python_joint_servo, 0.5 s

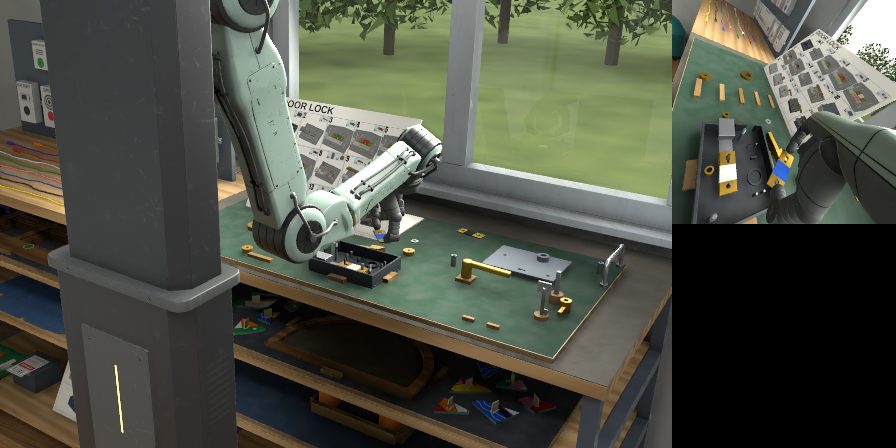R joints 11 10 99 32 -89 -54, 578 21 84, -2 2 -100, 67 74 0, 35, tips 20 19 134, 21 94 135, 8 54 76, -13 52 68. Torso joints 767. Base. Camera -800 -758 735, 78 51 -37, 55 -83 1
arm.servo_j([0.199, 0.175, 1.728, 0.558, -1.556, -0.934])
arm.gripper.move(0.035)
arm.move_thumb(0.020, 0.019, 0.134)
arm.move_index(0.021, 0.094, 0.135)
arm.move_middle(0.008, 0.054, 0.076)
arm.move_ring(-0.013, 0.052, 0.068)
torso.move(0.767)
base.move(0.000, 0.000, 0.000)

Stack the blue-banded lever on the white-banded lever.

arm.servo_j([0.195, 0.216, 1.654, 0.653, -1.745, -1.239])
arm.gripper.move(0.020)
arm.move_thumb(0.020, 0.033, 0.130)
arm.move_index(0.023, 0.079, 0.132)
